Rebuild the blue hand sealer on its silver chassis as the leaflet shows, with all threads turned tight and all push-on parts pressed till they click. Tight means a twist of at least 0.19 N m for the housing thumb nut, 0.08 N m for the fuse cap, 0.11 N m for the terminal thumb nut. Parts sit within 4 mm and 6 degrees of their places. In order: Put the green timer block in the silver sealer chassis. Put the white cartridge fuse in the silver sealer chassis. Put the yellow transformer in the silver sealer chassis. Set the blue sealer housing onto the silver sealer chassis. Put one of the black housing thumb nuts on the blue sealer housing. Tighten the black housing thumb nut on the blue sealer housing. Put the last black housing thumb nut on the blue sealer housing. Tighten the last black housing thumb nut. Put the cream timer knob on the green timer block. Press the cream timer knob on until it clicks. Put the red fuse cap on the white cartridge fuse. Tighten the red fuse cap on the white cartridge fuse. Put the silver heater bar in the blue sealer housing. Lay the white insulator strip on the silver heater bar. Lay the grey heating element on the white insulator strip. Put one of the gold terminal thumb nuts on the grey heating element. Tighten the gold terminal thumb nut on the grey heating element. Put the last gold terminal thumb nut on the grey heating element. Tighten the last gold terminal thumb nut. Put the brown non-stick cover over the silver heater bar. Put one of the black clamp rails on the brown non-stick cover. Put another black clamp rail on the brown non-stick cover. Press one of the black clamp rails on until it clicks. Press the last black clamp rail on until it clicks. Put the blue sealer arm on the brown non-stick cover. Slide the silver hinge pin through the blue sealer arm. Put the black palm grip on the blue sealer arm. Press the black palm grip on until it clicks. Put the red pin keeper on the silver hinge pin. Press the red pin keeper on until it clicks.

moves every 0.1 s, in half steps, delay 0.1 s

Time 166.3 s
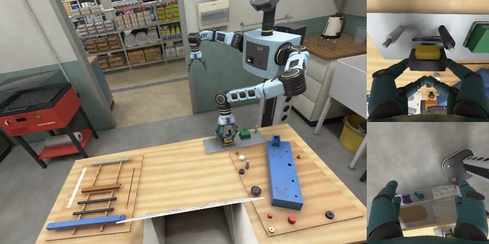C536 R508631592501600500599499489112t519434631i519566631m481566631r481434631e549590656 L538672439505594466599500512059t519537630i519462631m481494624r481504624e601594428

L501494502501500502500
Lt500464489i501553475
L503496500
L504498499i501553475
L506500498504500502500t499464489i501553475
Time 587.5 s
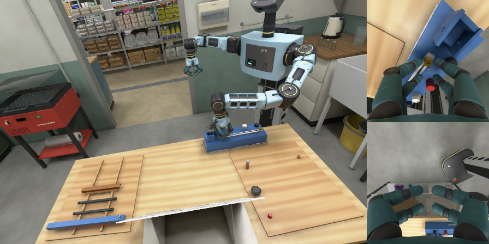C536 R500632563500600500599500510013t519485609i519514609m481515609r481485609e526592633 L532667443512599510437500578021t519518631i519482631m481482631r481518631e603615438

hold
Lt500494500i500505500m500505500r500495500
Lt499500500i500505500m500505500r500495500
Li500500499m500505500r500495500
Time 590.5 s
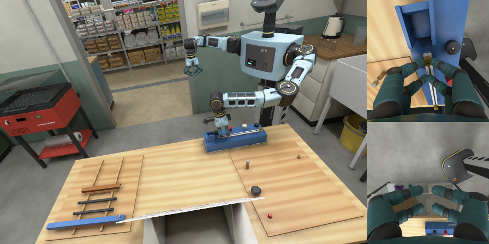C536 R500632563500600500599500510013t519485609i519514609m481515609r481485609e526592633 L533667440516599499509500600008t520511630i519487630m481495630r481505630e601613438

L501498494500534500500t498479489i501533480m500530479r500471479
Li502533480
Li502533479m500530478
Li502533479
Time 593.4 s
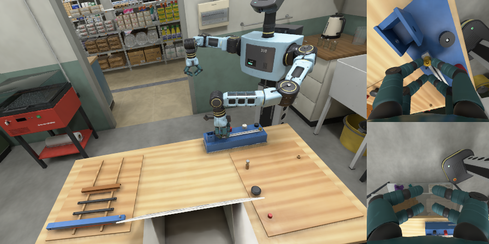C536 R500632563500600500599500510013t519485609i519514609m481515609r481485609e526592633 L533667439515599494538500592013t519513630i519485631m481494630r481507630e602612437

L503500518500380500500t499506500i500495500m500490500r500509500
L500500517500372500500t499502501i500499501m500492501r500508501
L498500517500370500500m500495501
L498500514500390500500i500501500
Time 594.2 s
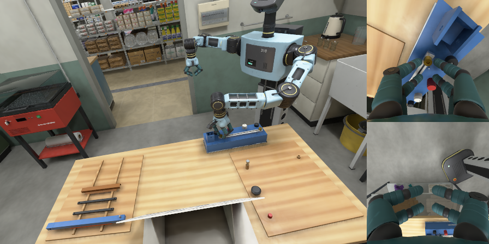C536 R500632563500600500599500510013t519485609i519514609m481515609r481485609e526592633 L532667443513599510439500579021t518518631i519481631m481482631r481518631e602615438

hold
hold
Lt500495500i500505500m500505500r500495500
hold
Lt500495500m500506500
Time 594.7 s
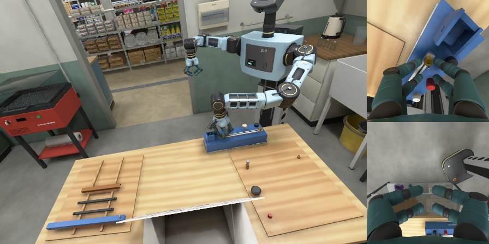C536 R500632563500600500599500510013t519485609i519514609m481515609r481485609e526592633 L532667443512599510437500578019t518517631i519482631m481483631r481518631e602615438

Lt500499500i500505500m500506500r500495500
Li500500501m500505500r500495500
Li500499500m500506500
Lm500506499r500495500
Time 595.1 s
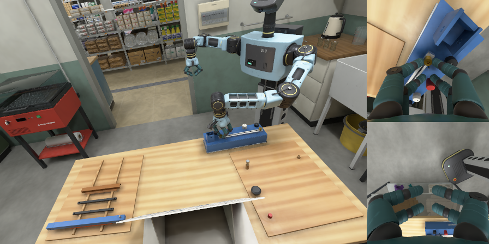C536 R500632563500600500599500510013t519485609i519514609m481515609r481485609e526592633 L532667443512599510438500578013t518515632i519485632m481490631r481511631e602615438

Li500500499m500505500r500495500
Lr500495500
Lt500494498i500508497m500507497r500494497
Lt500485493i500522490m500520488r500481489
Lt500477488i500532482m500530478r500471479
L504498499500510500500t500476487i500533479m500532476r500469477
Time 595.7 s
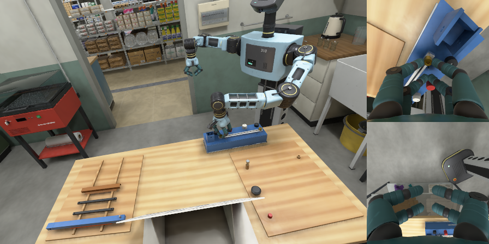C536 R500632563500600500599500510013t519485609i519514609m481515609r481485609e526592633 L532667443512599510438500578010t518513631i519487630m481495631r481506631e602615438

L505498496500530500500e495502506
L507498492500548500500
L507498492500560500500t500478488
L507498492500554500500
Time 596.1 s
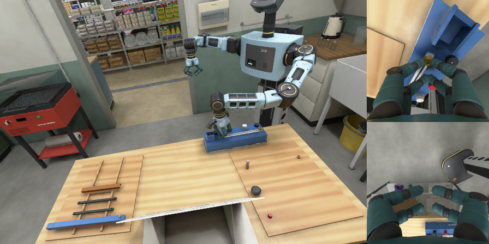C536 R500632563500600500599500510013t519485609i519514609m481515609r481485609e526592633 L533667443514599508447500585008t519512630i519487630m481496630r481506630e602615438

hold
hold
hold
hold
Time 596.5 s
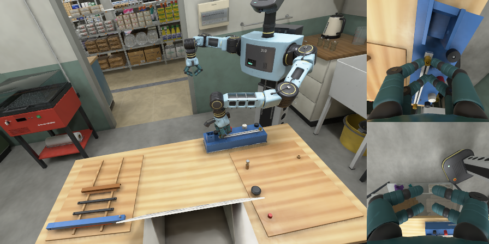C536 R500632563500600500599500510013t519485609i519514609m481515609r481485609e526592633 L533667442516599505468500595008t519512630i519487630m481496630r481506630e601614439

hold
L504498495501524502500
L504498492501544502500
L504498492501546502500
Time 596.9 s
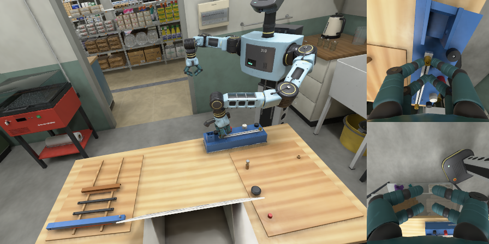C536 R500632563500600500599500510013t519485609i519514609m481515609r481485609e526592633 L533667442516599505473500596008t519512630i519487630m481496630r481506630e601614439

hold
L503498498498514501500
hold
hold
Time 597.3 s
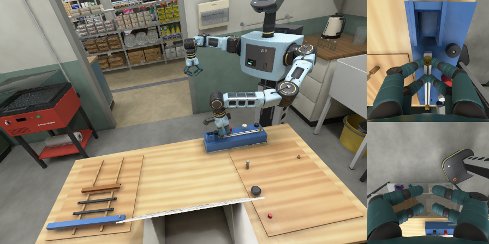C536 R500632563500600500599500510013t519485609i519514609m481515609r481485609e526592633 L533667441516599502489500599009t520512630i519487630m481496630r481506630e601614438

hold
L502498496500518500500i501533479
L502498493500534500500
L501498492500548500500
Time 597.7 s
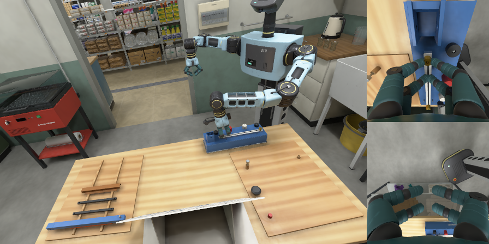C536 R500632563500600500599500510013t519485609i519514609m481515609r481485609e526592633 L533667441516599501492500600009t520512630i519487630m481496630r481506630e602614438

L498498491501550502500i501533479
L495498494501538502500
Lt500479489i501531480
Li501531480
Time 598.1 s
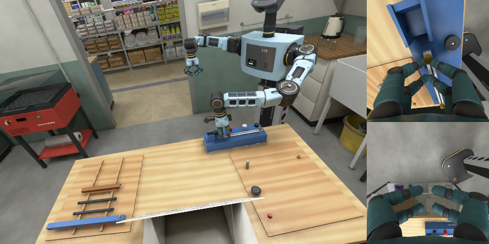C536 R500631563500600500599500510013t519485609i519514609m481515609r481485609e526592633 L534667440516599498516500599006t518511630i519489630m481496630r481506630e602613438

Li501531480
Li501531480
Li501531480
Lt500484493i501525486m500524484r500476485
Lt500494498i500509497m500509496r500491496
Lt500501500i500499500m500499500r500501500
Lt500503500i500497500m500497500r500503500
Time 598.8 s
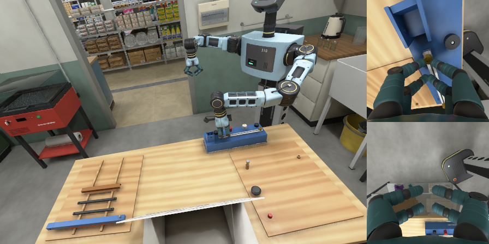C536 R500631563500600500599500510013t519485609i519514609m481515609r481485609e526592633 L534667439516599497518500598008t518512630i519489630m481495630r481506630e602612438

L497498502t500504500i500495500m500495500r500505500
L500494503t500507500i500492500m500488500r500511500
L504488502t500508500m500488500
L506474501t500504500i500497500r500508500
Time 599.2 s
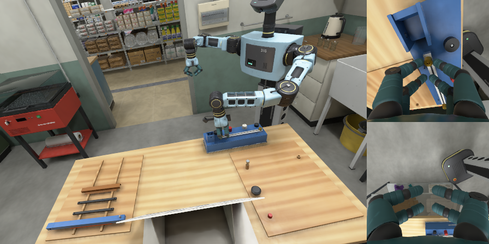C536 R500632563500600500599500510013t519485609i519514609m481515609r481485609e526592633 L533667440516599497518500598018t518518631i519483631m481490631r481512631e601612438

L504460499t500499500
L503448500
L503442500
L503448500
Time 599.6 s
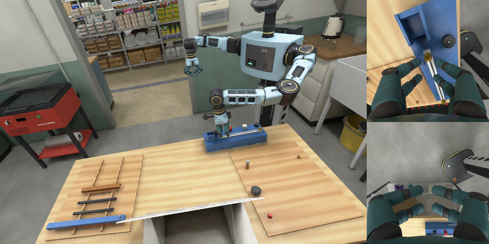C536 R500632563500600500599500510013t519485609i519514609m481515609r481485609e526592633 L533662440515599497518500598025t518520631i519480631m481481631r481519631e601610437

L503458500
L503472500
hold
hold
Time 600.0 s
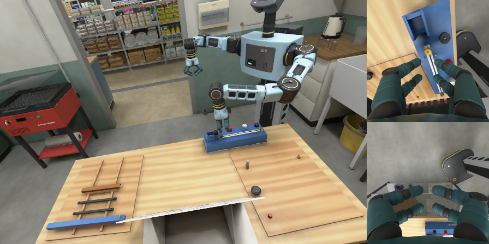C536 R500632563500600500599500510013t519485609i519514609m481515609r481485609e526592633 L533655440515599497518500598024t518520631i519480631m481481631r481520631e601607436

hold
hold
hold
B501498503
B502493509
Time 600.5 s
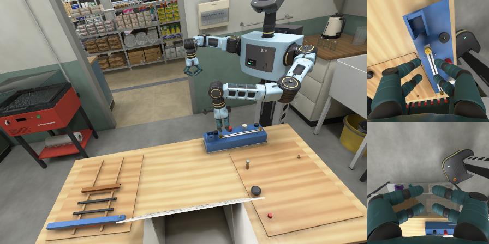C536 R500632563500600500599500510013t519485609i519514609m481515609r481485609e526592633 L533654440516599497518500598024t518520631i519480631m481481631r481520631e601607437

B503488517
B505483524
B506479531
B508474538
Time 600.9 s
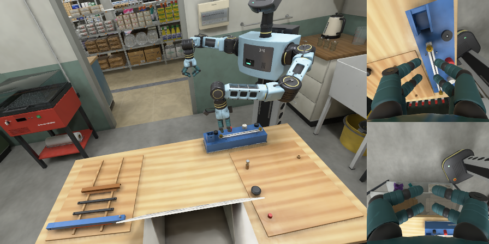C536 R495631560500600500599500515013t519485609i519514609m481515609r481485609e519592632 L535654438516599498513500599024t518520631i519480631m481481631r481520631e602607438

B509470544
B511465550
B513461556
B514457562
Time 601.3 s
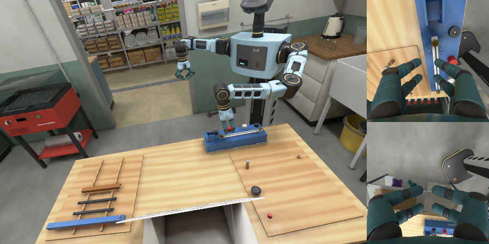C536 R484631551500600500596500528013t519485609i519514609m481515609r481485609e499592626 L539654436516599500500500600024t518520631i519480631m481481631r481520631e605607444

B515454567
B516451571
B518449575
B519446579
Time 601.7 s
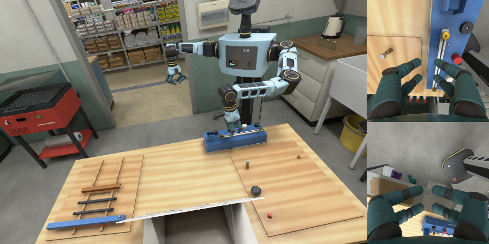C536 R469632535500600500589500546013t519485609i519514609m481515609r481485609e470592612 L545654433515599503481500598024t518520631i519480631m481481631r481520631e609607453

B520444583
B520442585
B521441587
B521440589
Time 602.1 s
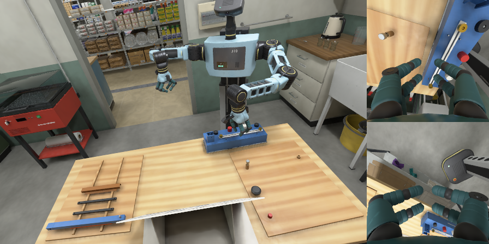C536 R455632512500600500575500566013t519485609i519514609m481515609r481485609e439592588 L553654431514599507458500591024t518520631i519480631m481481631r481520631e610607466

B522439590
L504500499 B522439590
B522439589
B521440588
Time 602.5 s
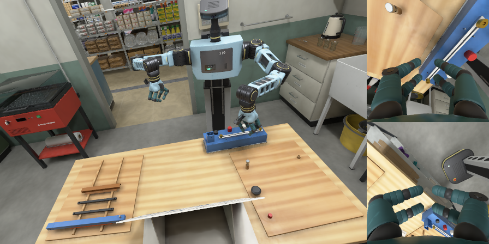C536 R447632484500600500556500583013t519485609i519514609m481515609r481485609e412592554 L563654431512599510436500577024t518520631i519480631m481481631r481520631e609607479

B521440587
B520442585
B520444583
B519446580
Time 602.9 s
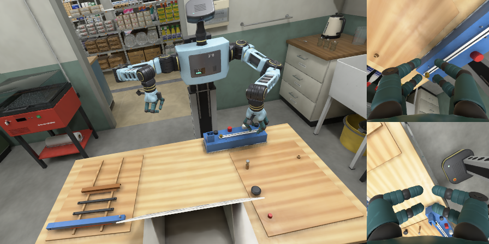C536 R446632456500600500534500594013t519485609i519514609m481515609r481485609e395592515 L571654433509599513419500559024t518520631i519480631m481481631r481520631e604607491

B518448576
B516451571
B515454567
B514458562
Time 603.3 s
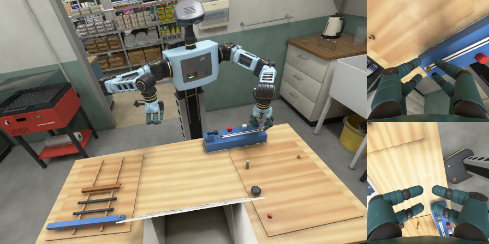C536 R451632432500600500513500599013t519485609i519514609m481515609r481485609e389592478 L578654436506599514409500540024t518520631i519480631m481481631r481520631e598607501

B513461557
B511465550
B509469544
B508474538
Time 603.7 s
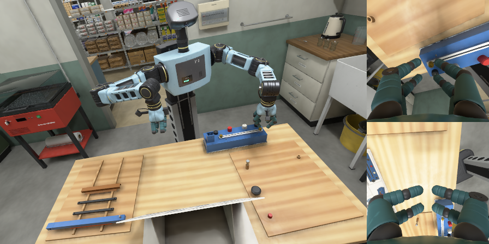C536 R458632416500600500497500600013t519485609i519514609m481515609r481485609e389592450 L583654440504599515403500525024t518520631i519480631m481481631r481520631e592607507

B507479532
B505483524
B503488517
B502493510
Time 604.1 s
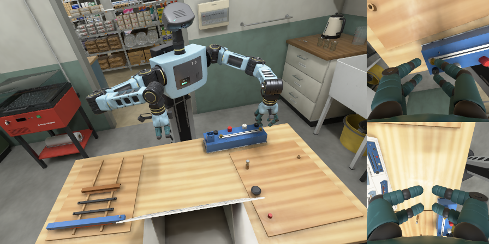C536 R462632408500600500489500599013t519485609i519514609m481515609r481485609e392592434 L585654442503599516401500517024t518520631i519480631m481481631r481520631e588607510

hold
hold
hold
hold
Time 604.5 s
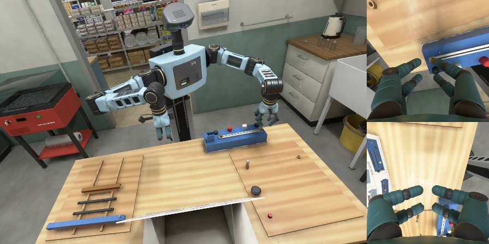C536 R463632407500600500488500599013t519485609i519514609m481515609r481485609e392592431 L586654443502599516401500516024t518520631i519480631m481481631r481520631e587607511

hold
Rt500499502i500501502m500501502r500499502
Rt500491511i500510511m500509511r500491511
Rt500475520i500528521m500527521r500473521
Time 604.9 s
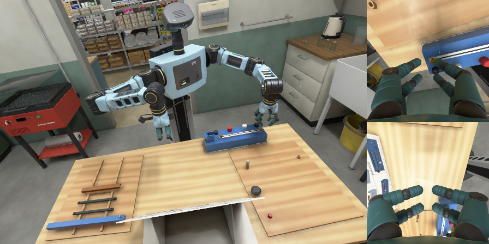C536 R463632407500600500488500599014t519484610i519515610m481516610r481485610e392592431 L586654442502599516401500516024t518520631i519480631m481481631r481520631e587607511

Rt500458519i500539520m500538520r500462520
Rt500460511i500541512m500541512r500459512
Rt500474502i500526504m500526504r500474504
Ri500516499m500516499r500484499
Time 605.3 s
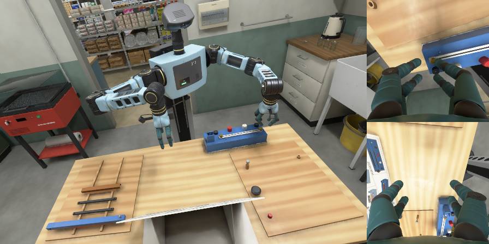C536 R463632407500600500488500599100t519440632i519556632m481556632r481444632e392592431 L586654443502599516401500516024t518520631i519480631m481481631r481520631e587607511

Rr500493499
hold
R497500502t500509500i500491500m500491500r500510500 L502496506
R488502501t500512500i500488500m500488500r500512500 L501490512500498500500
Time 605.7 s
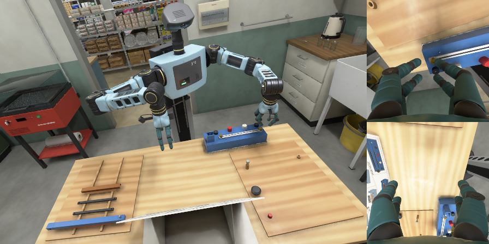C536 R463632407500600500488500599112t519435631i519565631m481565631r481434631e392592431 L586654443502599516401500516024t518520631i519480631m481481631r481520631e587607511

R476508498t500511500i500489500m500489500r500511500 L504478522498496501500e517484520
R457516493t500510499i500490499m500490499r500510499 L507460535497492500500e530464533
R436526488500502500500t500511500i500489500m500489500r500511500 L510442550496488501500e541446547
R411536482t500511500i500489500m500489500r500511500 L512424566496484501500e547432565
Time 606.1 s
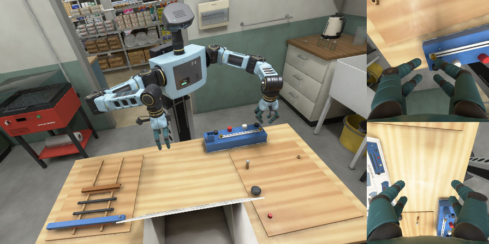C536 R459633406500600500488500599085t519450631i519551631m481551631r481449631e390593433 L586650445502599515401500514024t518520631i519480631m481481631r481520631e589605513

R394544480t500512500i500488500m500488500r500512500e465506549 L516412581496482501500e546420578
R382548476498502501500t500511500i500489500m500489500r500511500e447506580 L517408592494480502500e544420592
R375550474t500512500i500489500m500489500r500511500e453504583 L520412603495476504500e540438603
R370552473498504501500t500512500i500488500m500488500r500512500e459502581 L521426614495474504500e534460612
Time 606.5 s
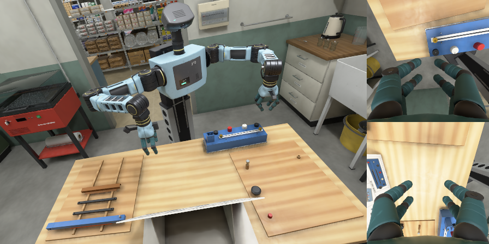C536 R443640402500600501489499599057t519464631i519538631m481538631r481462631e382594444 L589637457502599511400501504024t518520631i519480631m481481631r481520631e597594525

R370552473t500512500i500488500m500488500r500512500 L523444623494472502500
R370552473498504501500t500506500i500488500m500489500r500511500 L525464629494470502500
R370552473t500504500i500494500m500494500r500506500 L527482635494468502500
R368552472t500503499i500497499m500497499r500503499 L527494635493468500500
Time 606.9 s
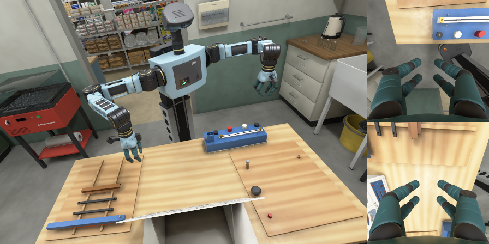C536 R423649397501600501490499600032t519476631i519525632m481525631r481475632e376594456 L592629475500600507401500490024t518520631i519480631m481481631r481520631e602589543

R368552472498502501500t500509498i500489497m500489497r500512497e490500533 L527504635494468499500
R368554472500504503500t500501500i500498500m500498500r500502500e492504523 L525510629494470499500
R371552472e495506514 L521514617494472499500
R376552471e496504505 L518514600496476498500
